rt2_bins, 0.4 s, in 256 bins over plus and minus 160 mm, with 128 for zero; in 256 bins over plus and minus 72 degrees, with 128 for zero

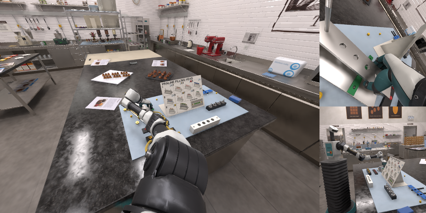R 318 -734 74, -9 6 -99, -43 -90 -2, 38, tips 22 15 124, 21 71 124, 4 65 124, -13 73 121, -28 88 110. Base. Head -75 38. Camera 20 -93 661, 21 -76 -62, -96 -26 0

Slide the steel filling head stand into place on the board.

0 128 128 128 128 128 129 193 128 128 128 128 128 128 128 128 128 128 128 128 128 128 128 128 128 128 128 128
